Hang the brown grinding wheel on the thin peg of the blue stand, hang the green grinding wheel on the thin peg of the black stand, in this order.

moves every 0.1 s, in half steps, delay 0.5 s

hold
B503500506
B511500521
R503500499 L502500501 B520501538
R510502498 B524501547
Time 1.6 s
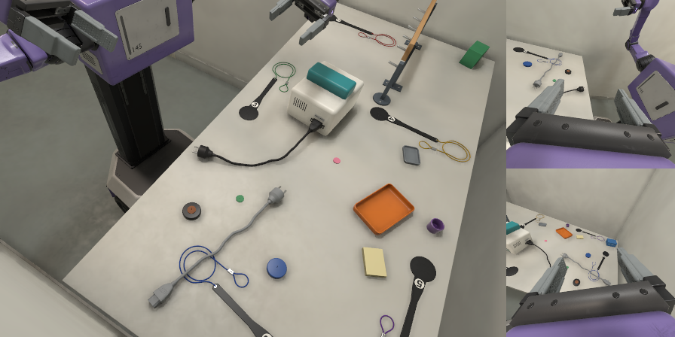C554 R445583358586537464480460411094e341624371 L529614436431532435429484568094e525591544

B521501542
B513500525
hold
R486496502
hold
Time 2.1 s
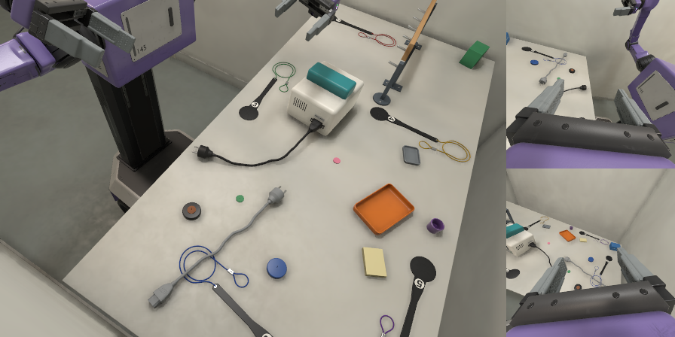C554 R456582358588536470486460410094e350624365 L535613441435532431424484563094e525591547

L501502498
L505504498
hold
hold
hold
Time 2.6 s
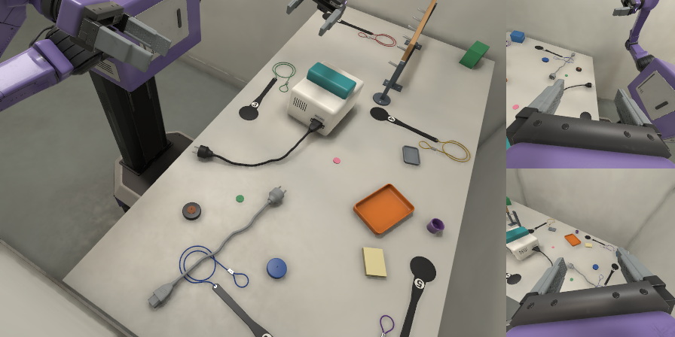C554 R468582358590536476492460409094e364624356 L542613446440532427421484559094e524591552

hold
hold
R512516490504506504490
R521536477510512507480
R534564463518520513500
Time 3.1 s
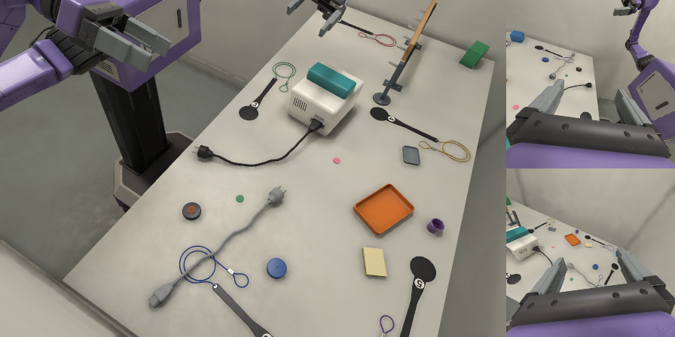C554 R468583358590537476492460409094e364624357 L542614446440532427421484559094e524591552

R543584455523524516490
R546604454526530520500
R542618456528532521489
R535628462529534523500
R527634469529534523490
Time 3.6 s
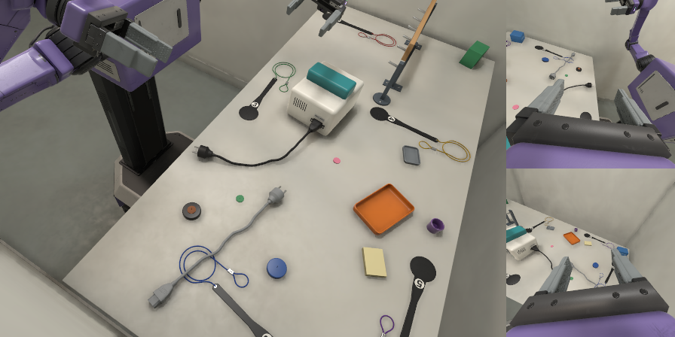C554 R470585356588539474489462408074e365624356 L542614446440532427421484559094e524591552

R522636475530534524500
R514640480530534524490
R509640487530534524500
R504640493529534523500
R498640499529534523500
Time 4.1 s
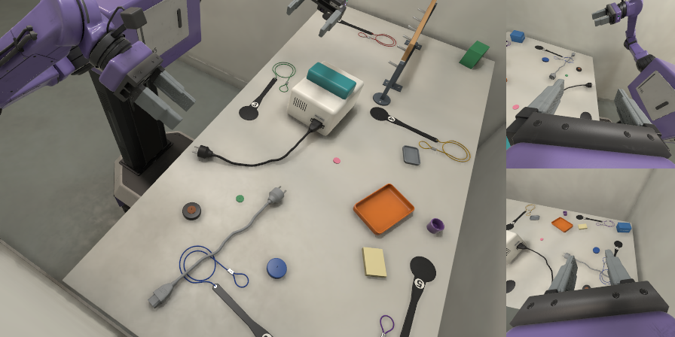C554 R479607347575556466475477406043e368623355 L542614446440532427421484559094e524591552

R495640502529534523500
R490640506530534524500
R488638510529534522500
R487628512523526516500
R487614512516518513500
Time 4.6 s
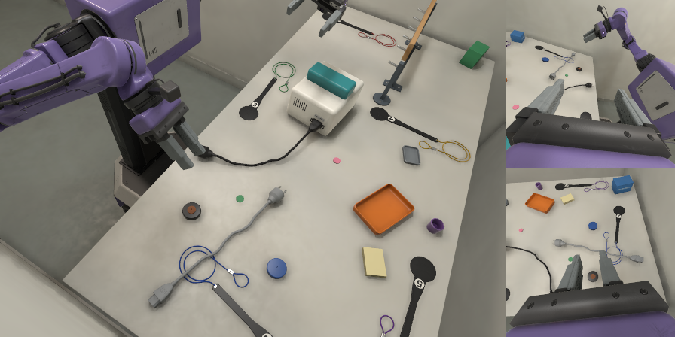C554 R481635343557574464456491411033e372622353 L542614445440532427421484559094e524591552

R488590510
R492566507504504504500
R496540504502502501500
hold
R499506502
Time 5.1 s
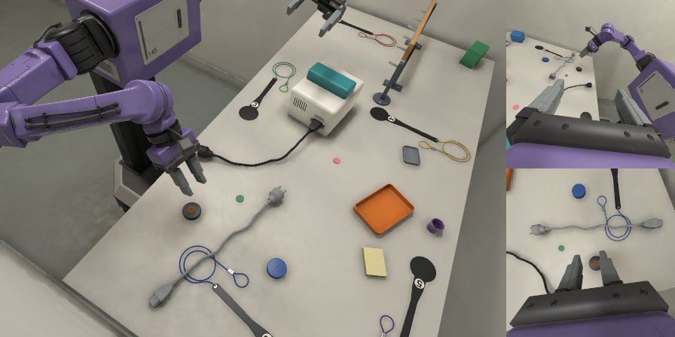C554 R480662345538588470438499422033e376623351 L542614445440532427421484559094e524591552

hold
hold
hold
hold
hold
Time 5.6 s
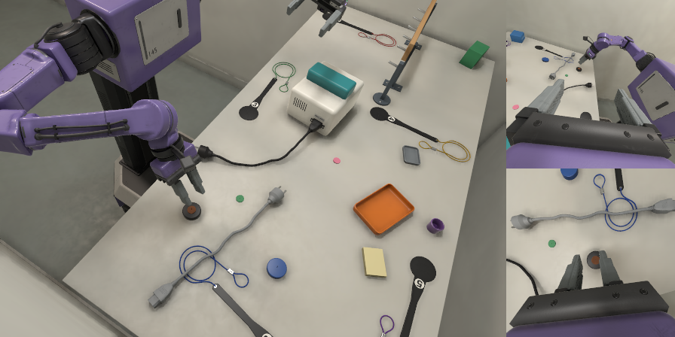C554 R478673346535589471436500424033e376625351 L542614445440532427421484559094e524591552

hold
R499514497
R501530494
R500550491
R498560490500500500495
R498560490
R499556493
R500544496
R500534500
hold
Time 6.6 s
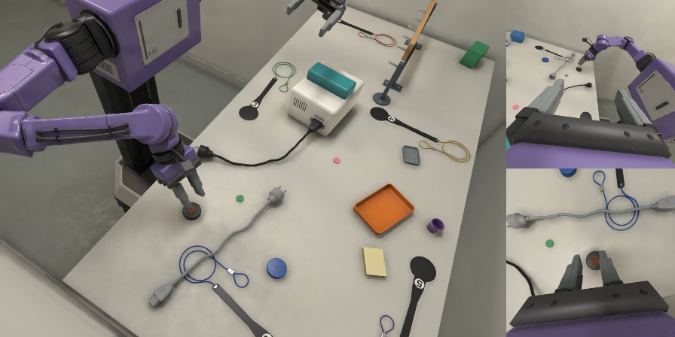C554 R478677345535589471436500424033e376625351 L542614446440532427421484559094e524591552

hold
hold
hold
hold
R500500500500500500497
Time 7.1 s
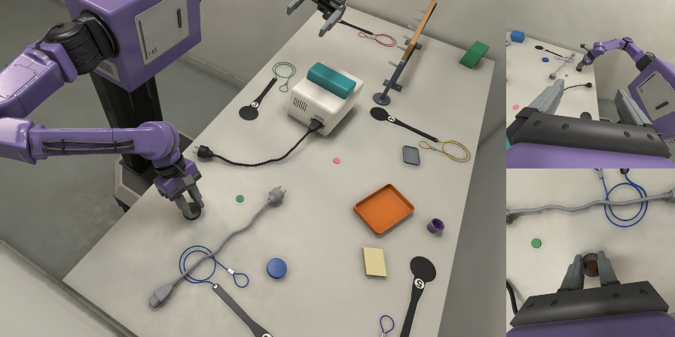C554 R478687344535589471436500424028e377627350 L542614445440532427421484559094e524591552

hold
R500500500500500500497
hold
R500500500500500500497
hold
hold
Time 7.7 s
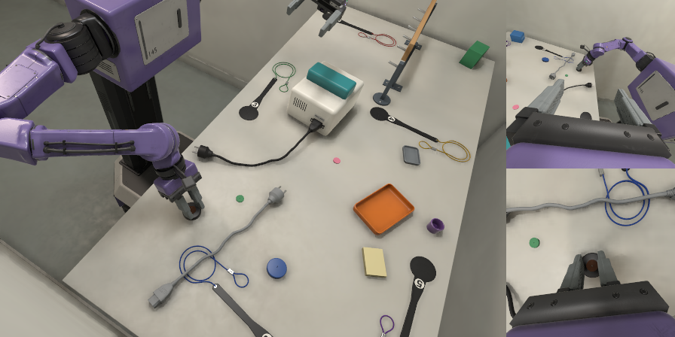C554 R478688344535589471436500424025e377627350 L542614445440532427421484559094e524591552

hold
R500490500500500500490
R500478500500500500490
R500460500500500500490
R503446499
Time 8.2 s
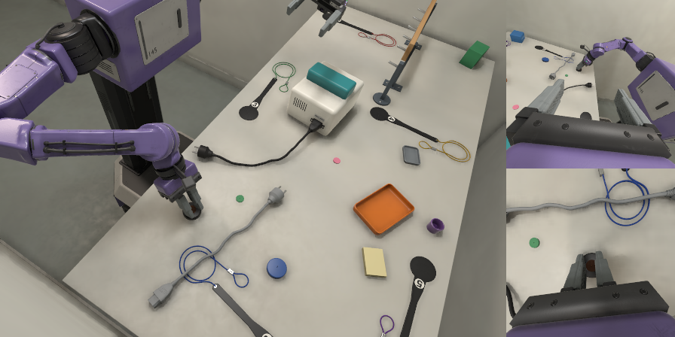C554 R478688344535589471436500424021e377627350 L542614445440532427421484559094e524591552

R517438488
R537440476e533488488
R566458457
R590478445
R609494434
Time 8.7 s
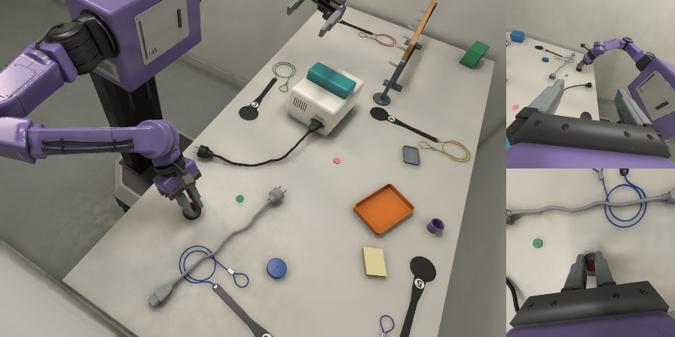C554 R478684344535589471436500424020e377627350 L542614445440532427421484559094e524591552

R616500431
R616506429
R614510430
R608516431
R599522438
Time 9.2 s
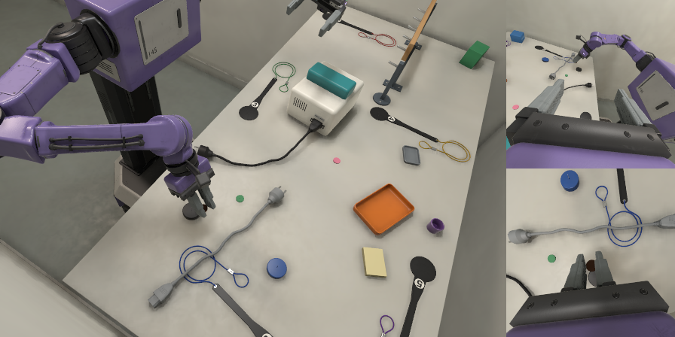C554 R489676337534589471436500424020e384624348 L542614445440532427421484559094e524591552

R586524445
R572524455
R556520465
R540516473
R524512483
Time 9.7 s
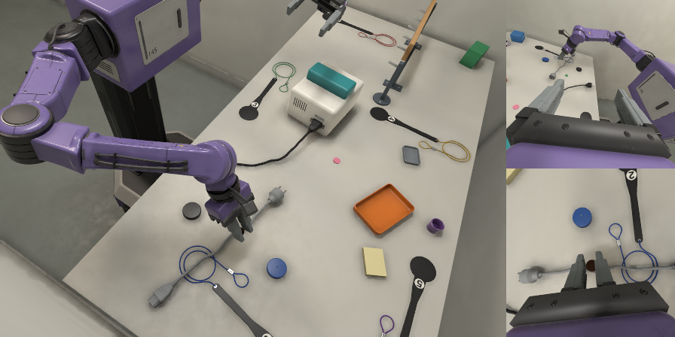C554 R511677324534590472436500424020e407621346 L542614445440532427421484559094e524591552

hold
hold
R500500500
hold
hold
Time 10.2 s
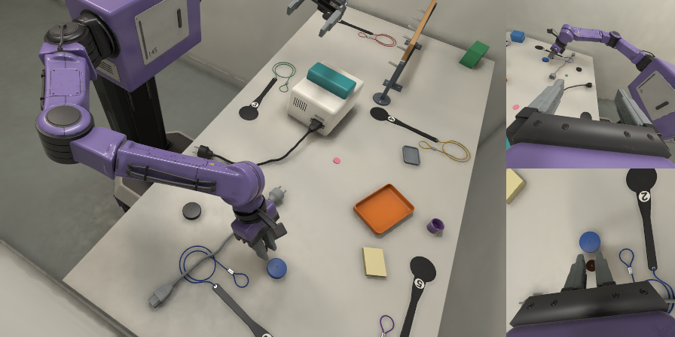C554 R524682316534589471436500424020e423623349 L542614445440532427421484559094e524591552

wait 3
R513500488
R525502477
R539504466
R541508463
R533510470
R522512479
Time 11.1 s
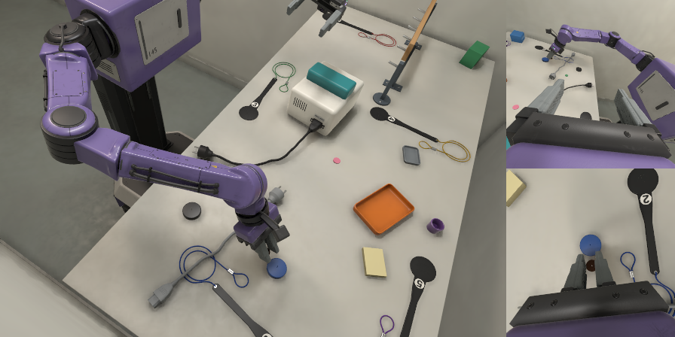C554 R525682315535589471436500424020e424624349 L542614445440532427421484559094e524591552

R512510490
hold
hold
hold
R500500500
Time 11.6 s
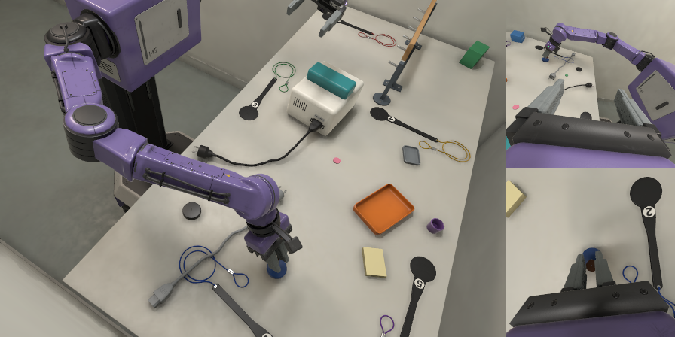C554 R531683309534590471436500424020e433626353 L542614445440532427421484559094e524591552

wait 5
R500502500
R500504500
R498506499
hold
R496504498
R498506499
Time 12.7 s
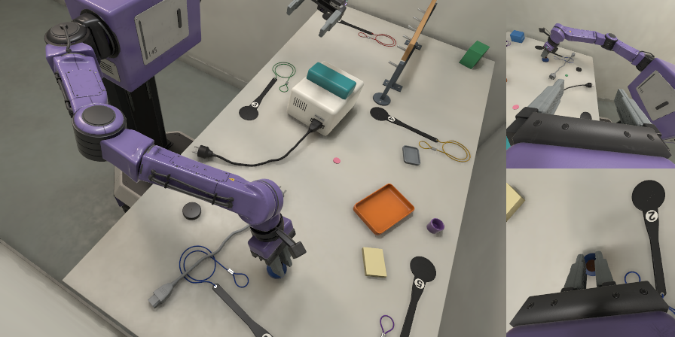C554 R532685308535589471436500424020e435627354 L542614445440532427421484559094e524591552

hold
hold
hold
R500504500
R500510500
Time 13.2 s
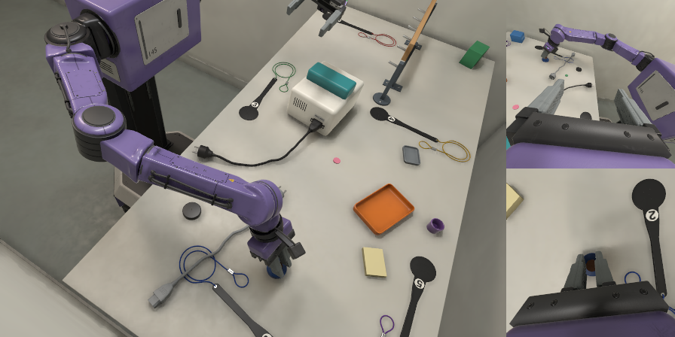C554 R532685308535589471436500424020e435627354 L542614446440532427421484559094e524591552

R500514500
R500514500
hold
hold
hold
R500500500500500500513
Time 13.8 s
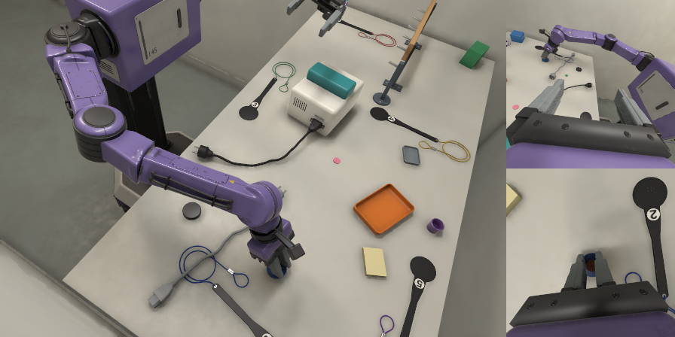C554 R532687308535589471436500424020e435627354 L542614446440532427421484559094e524591552

hold
hold
hold
hold
hold
R500486500
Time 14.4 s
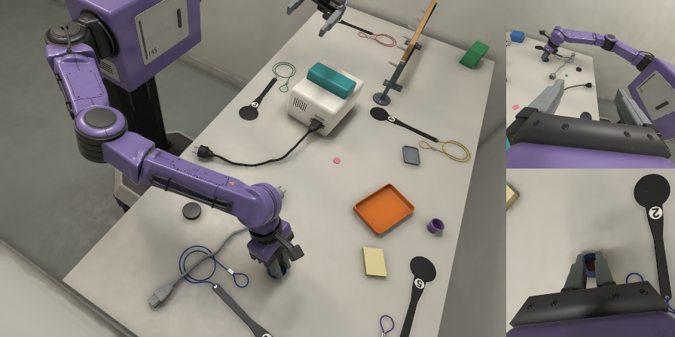C554 R532688308535589471436500424022e435628354 L542614446440532427421484559094e524591552

R500470500
R499446502
R496430509500498500500
R481434538502496501500
R465452570501492503500e441476475
R450482600503492504500e425482471
R442506616503490504500e420494473
R438522623503492504500
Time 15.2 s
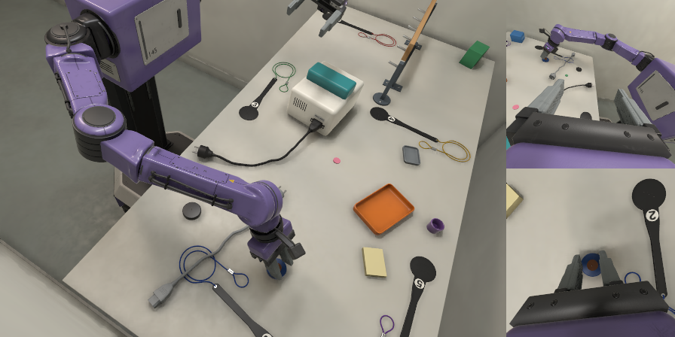C554 R532685308535589471435500424033e435627354 L542614445440532427421484559094e524591552

R437528625504492504500
R437530625504492504500
R439530621504492504500
R444528611503492504500
R451524598503492504500
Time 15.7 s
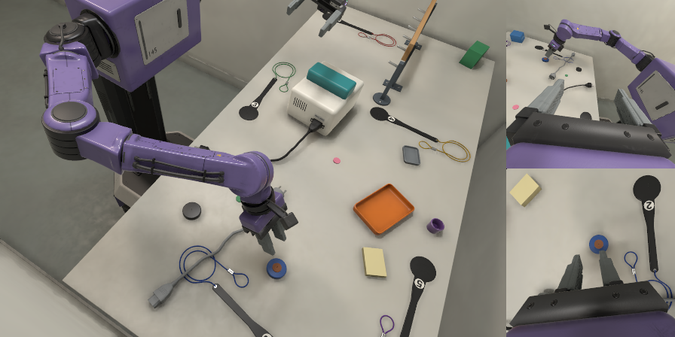C554 R526676321535590473439500421033e424621349 L542614445439532427421484559094e524591552

R461520577
R471514557
R483508534
R491504518
hold
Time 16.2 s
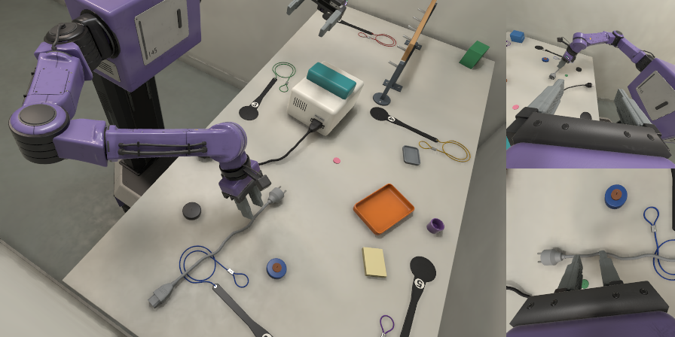C554 R514681345535591476443500418033e413621347 L542614446439532427421484559094e524592552

hold
hold
hold
hold
hold
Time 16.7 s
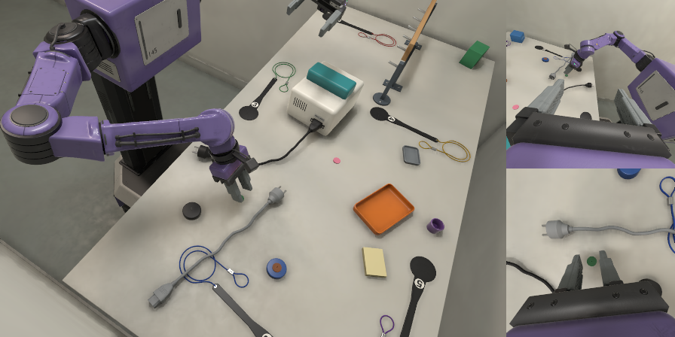C554 R508684356534591477445500416033e410622346 L542614446440532427421484559094e524592552

R504512497
R506524496500500500494
R507534495
R506536496
R504530497
R502524501
hold
R500506500
hold
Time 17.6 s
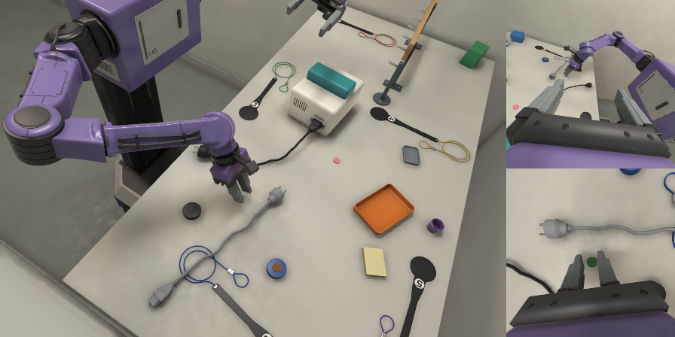C554 R509687356534591478445500416027e411623347 L542614446440532427421484559094e524592552

hold
hold
R500500500500500500497
hold
R500500500500500500497
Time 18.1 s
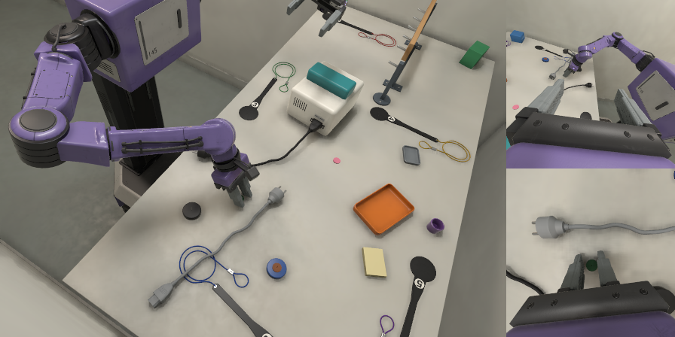C554 R510691356534591478445500416027e412624347 L542614446440532427421484559094e524591552

hold
R500500500500500500497
hold
hold
R500500500500500500496
R500500500500500500509
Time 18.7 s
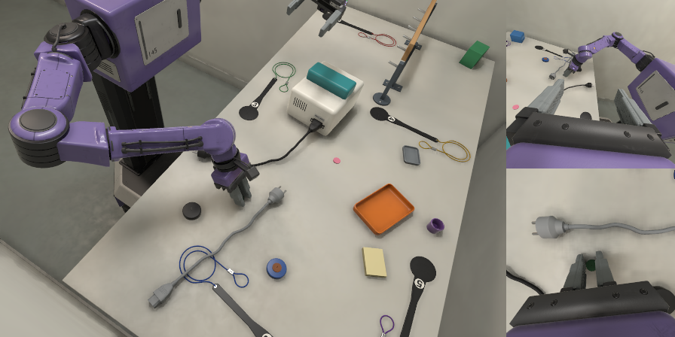C554 R510691356534591478445500416021e412624347 L542614445440532427421484559094e524592552

hold
hold
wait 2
R500488500500500500490
R500476500
R500454500
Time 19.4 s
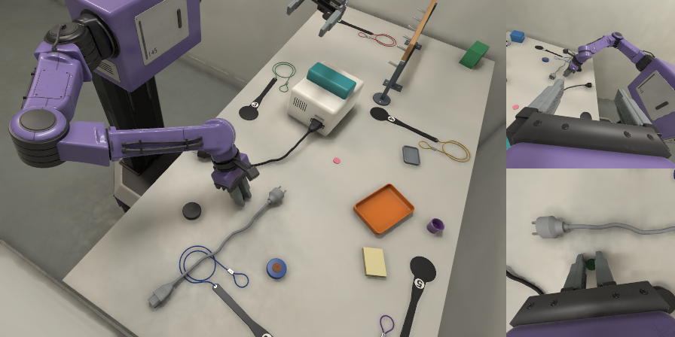C554 R510691356534591478445500416021e412624347 L542614445440532427421484559094e524592552

R494440499500502500500
R470434496500504500500
R439438492500508500500
R402456486500510500500
R377478483502512501500
R367500480502512501500
R369512481501510503500
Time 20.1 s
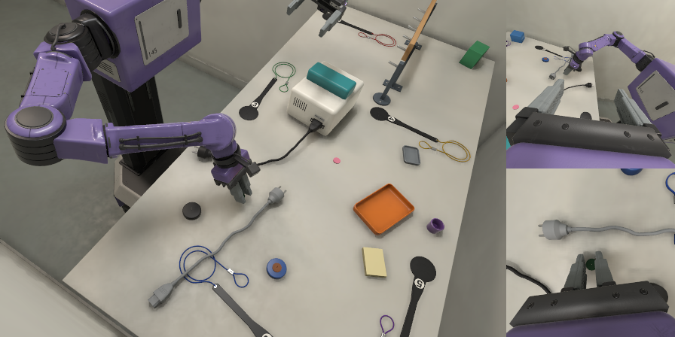C554 R509686356534591478445500416020e411622347 L542614445440532427421484559094e524592552

R385520484501510503500
R401522488499508502500
R424522491
R443520494500504500500
R466514496
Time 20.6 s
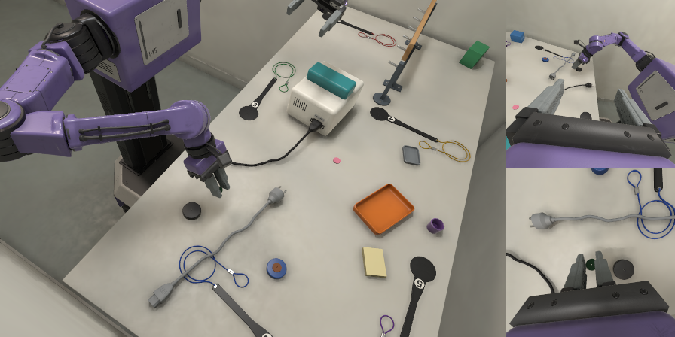C554 R492677353533591476440500420020e392621347 L542614446439532427421484559094e524592552

R483508498
hold
hold
hold
hold
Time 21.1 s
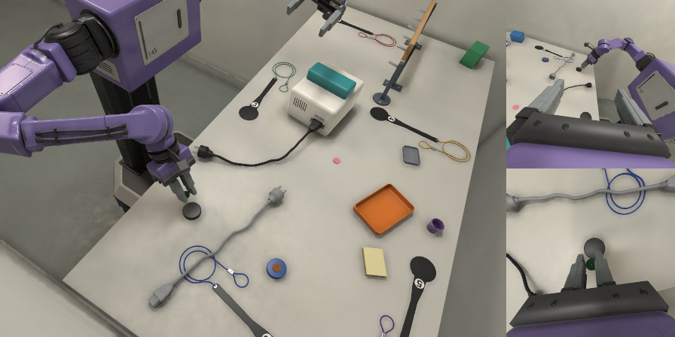C554 R473681351532591474436500423020e373627352 L542614446439532427421484559094e524592552

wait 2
R512502490
R526502480
R537504471
R540506469
R531510473
R521514481
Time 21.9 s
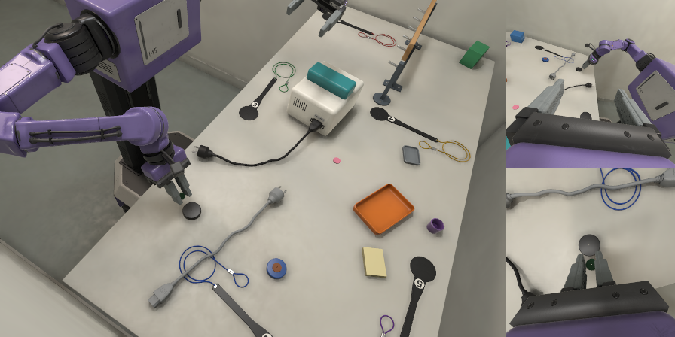C554 R471682350531591474436500423020e370628353 L542614445440532427421484559094e524592552

R509512491
hold
hold
hold
hold
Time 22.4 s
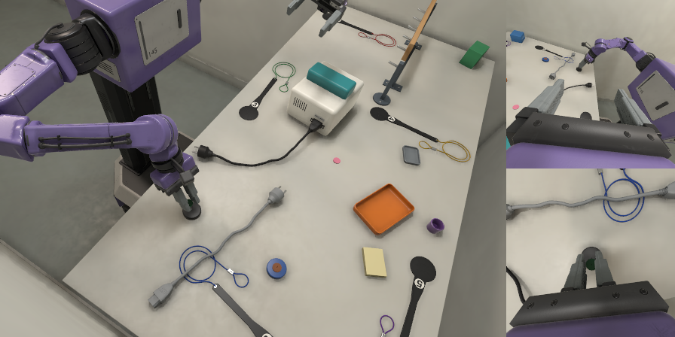C554 R477683345531591474436500423020e376626350 L542614445440532427421484559094e524591552

hold
hold
R500502500
R500506500
hold
R500506500
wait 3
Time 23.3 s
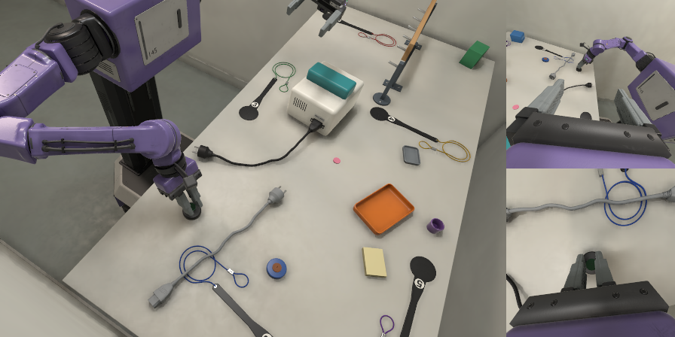C554 R478685344531591474436500423020e378626350 L542614445440532427421484559094e524592552

hold
R500506500
R500512500
R500516500
R500514500
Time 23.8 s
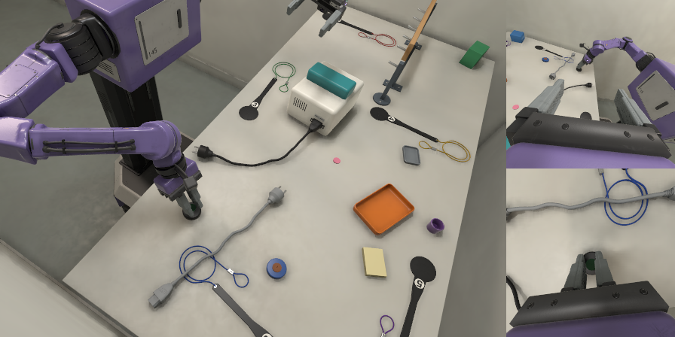C554 R478686344531591474436500423020e378626350 L542614446440532427421484559094e524592552

hold
hold
hold
R500500500500500500513
hold
hold
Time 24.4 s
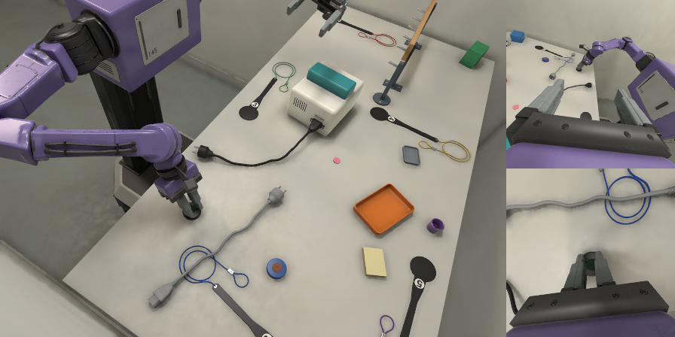C554 R478688344531591474436500423020e378626350 L542614445440532427421484559094e524592552

hold
hold
hold
R500486500
R500470500
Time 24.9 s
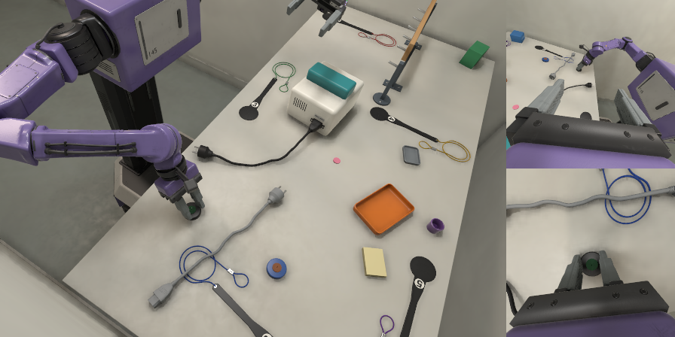C554 R478688344531591474436500423033e378626350 L542614446440532427421484559094e524592552

R500442500
R500422500
R500404500
R500398500
R500408500
R502424501
R500452500
hold
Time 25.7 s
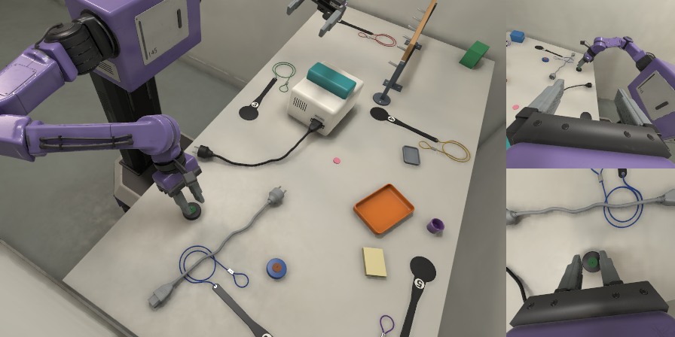C554 R478679344532591474436500423033e377626350 L542614445440532427421484559094e524592552

hold
hold
hold
hold
hold
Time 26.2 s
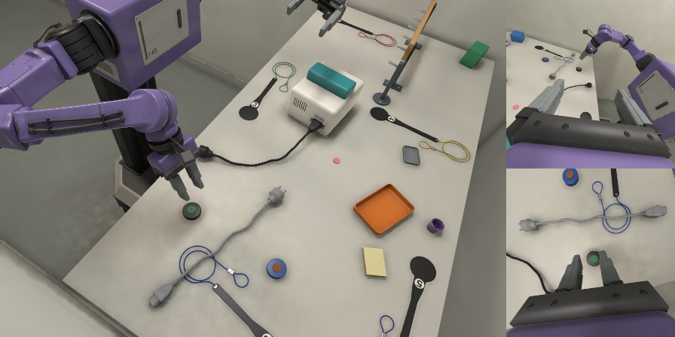C554 R478664344532591474436500423033e378622350 L542614446440532427421484559094e524592552

hold
hold
hold
hold
hold
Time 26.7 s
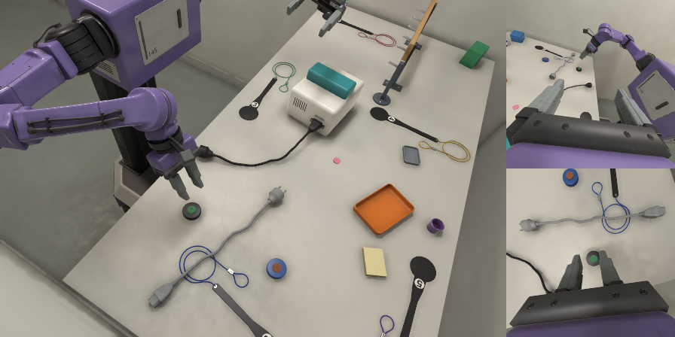C554 R478663344531591474436500423033e378622350 L542614445440532427421484559094e524592552

hold
hold
hold
hold
hold
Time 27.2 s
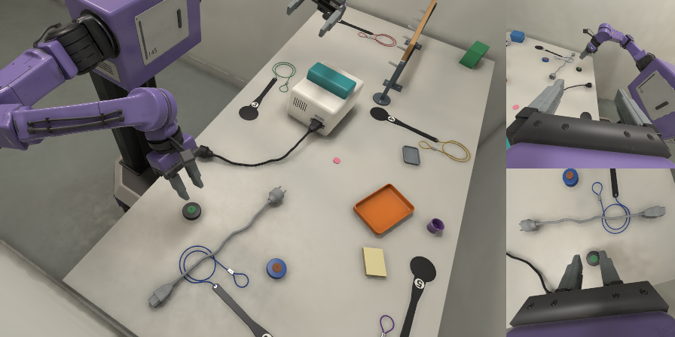C554 R478663344531591474436500423033e378622350 L542614445440532427421484559094e524592552

done
